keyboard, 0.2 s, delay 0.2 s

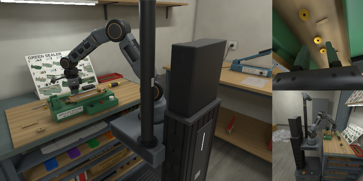R -368 393 896, 0 100 0, -45 0 89, 39. Base. Camera 467, -1 39 92, 100 2 0

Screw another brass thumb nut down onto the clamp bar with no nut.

> f4 q2 x4
